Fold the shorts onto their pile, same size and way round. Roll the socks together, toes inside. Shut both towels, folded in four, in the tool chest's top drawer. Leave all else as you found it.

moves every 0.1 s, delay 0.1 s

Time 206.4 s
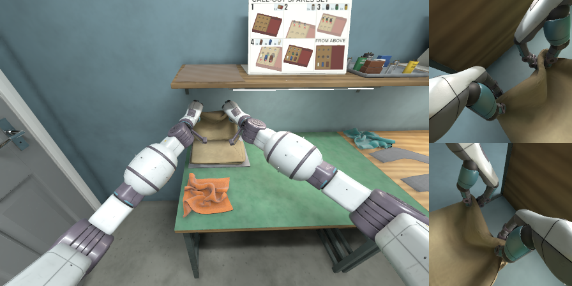C538 R515601444498551586449425543003t524547652i531571655m506571654e604602300 L473604444498551586475583450004t522453652i530428654m506428654e406625292 E500537

R502510489497500500500 L499511488497500500500
R501512488497500500500 L500511488497500500500
R501511489497500500500 L500510489497500499500
R501511489497501500500 L499510489497500499500
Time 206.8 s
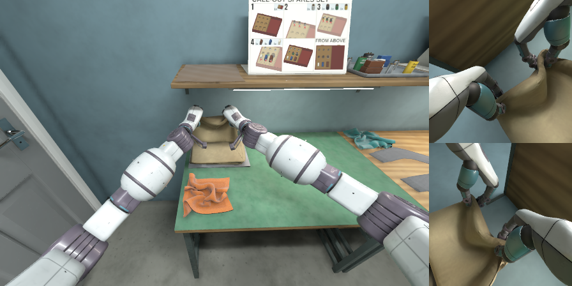C538 R515606439498554584449427546003t524547652i531571655m506571654e607602298 L473608439498554584475581447004t522453652i530429654m506428654e403627289 E500537

R501510489496501500500 L500510489496500500500
R501511489496500499500 L500510489496500500500
R501510489496500499500 L499509489497500500500e490499495
R501511488497500500500 L500511489497500500500
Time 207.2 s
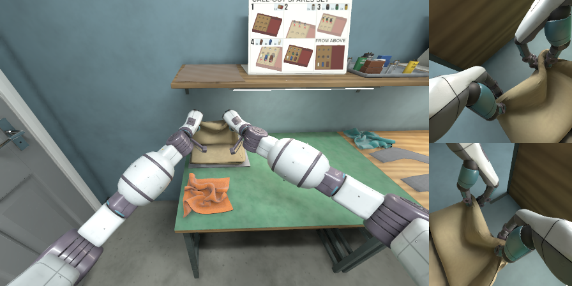C538 R515611435499559581449430550003t524547652i531571655m506571654e610602296 L473613434499559581475578443004t522453652i530429654m506428654e400628286 E500537

R501510489497500500500 L500510489496500500500
R502511489496500500500 L500510489496500500500
R501510489496500500500e507495498 L499509489497500500500
R501511489496500500500e507496497 L499510489497500500500
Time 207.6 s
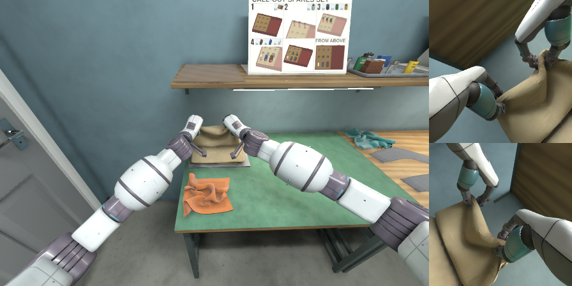C538 R516615430498563578449432553003t524547652i531571655m506571654e613602294 L473617429499562578475575439004t522453652i530429654m506429654e397628284 E500537

R501510489497500500500e506498497 L500510489496500500500
R501511489497501500500 L500510489496500500500
R501511489496501499500 L500511489496500500500
R501511489496500499500 L500510489497500500500
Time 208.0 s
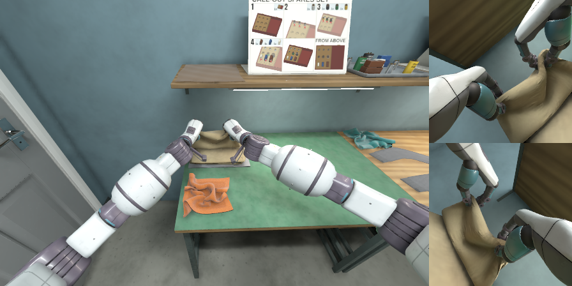C538 R516620425499566575449435557003t524547652i531571655m506571654e616601292 L473622424499566575475572435004t522453652i530429654m506429654e395629281 E500537

R501509488496500500500 L499510489496500500500
R501510488495500500500 L500510488495500500500
R501509489495500500500 L500508488496500500500
R501509488496500500500t501524490 L499509488496500500500
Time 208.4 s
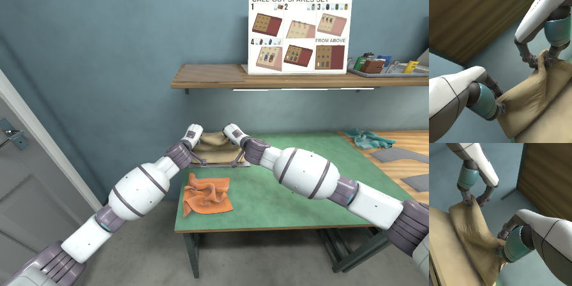C538 R516624420499571571449439560003t524547653i531571655m506571654e618600291 L473626419499571571476568431004t522453652i530429654m506429654e392630279 E500537

R501510488496500500500 L500509489495500500500
R501510488495500500500 L500509489495500500500e492497498
R501509488495500500500 L500509488496500500500e492497497
R501509488495500499500 L500509488496500500500e494499496
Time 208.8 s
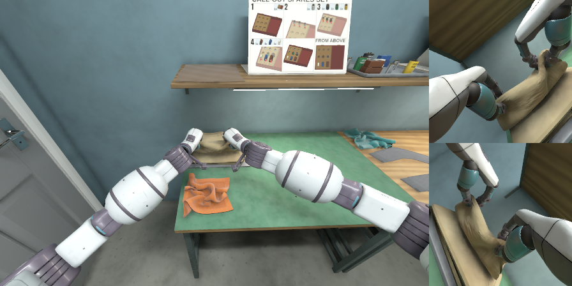C538 R516628414498575566449442564003t524547653i531571655m506571654e620600289 L473631413499575566476564427004t522453652i530429654m506429654e390629277 E500537

R501510488495500499500 L500509488495500500500
R500510488495500500500 L499510489495500500500
R500509489496501500500 L499509489495500500500
R501508490496501500500 L500508489496500500500
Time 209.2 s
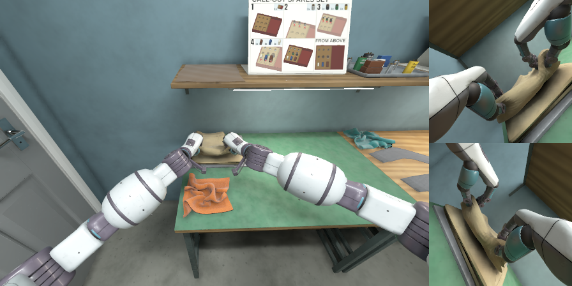C538 R516632409499579561449447567003t524547653i531571655m506571654e622599288 L473635408499579561476559423004t522453652i530429654m506429654e388629275 E500537

R501506493497500500500 L500505493497500500500
R501502497
hold
hold
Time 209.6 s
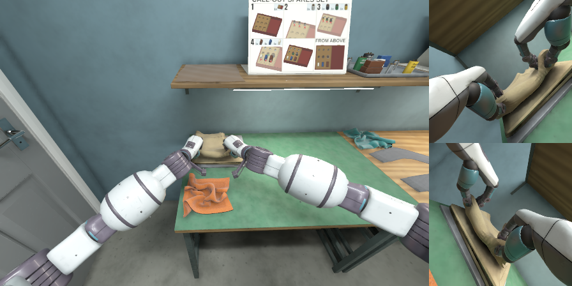C538 R516634406499581559449449569003t524547653i531571655m506571654e623599287 L473637405499581559476557421004t522453652i530429654m506429654e386630274 E500537

hold
R501502500499503502500e499500501 L499501501499499499500
R502504501497506503500 L499503502498498499500
R503505501497507504500 L499505503497497498500
R503505501497507504500 L498505503497497498500
